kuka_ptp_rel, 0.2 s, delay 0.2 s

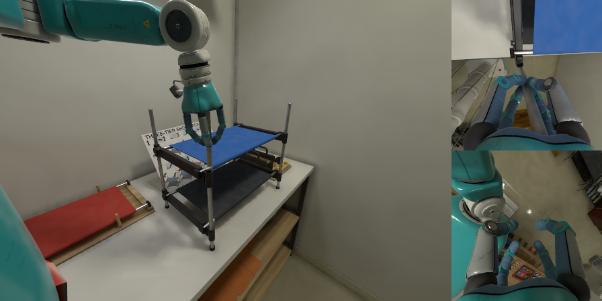R joints 146 66 -20 114 21 113 143, -81 -306 771, -1 -19 -98, -100 0 1, 40, tips 0 -27 123, 27 0 123, 0 27 123, -27 0 123. L joints 55 84 -57 127 -100 78 103, 389 344 366, 18 0 -98, 69 71 13, 6, tips 0 9 123, 11 0 122, 0 -11 123, -9 0 123. Torso joints 667. Base. Head 43 23. Camera 143 63 498, 67 63 -39, 68 -73 0

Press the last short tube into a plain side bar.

R: PTP_REL {A1 -0.06, A2 0.04, A3 0.03, A4 0.02, A5 0.02, A6 0.03, A7 -0.01}
R: GRIP(40.3)
L: PTP_REL {A1 -0.70, A2 -0.41, A3 -0.41, A4 0.00, A5 -1.07, A6 -0.49, A7 0.32}
L: GRIP(0.0)
L: SET_middle({middle_x 0.0, middle_y 0.9, middle_z 0.0})
L: SET_ring({ring_x 0.0, ring_y 0.0, ring_z 1.0})
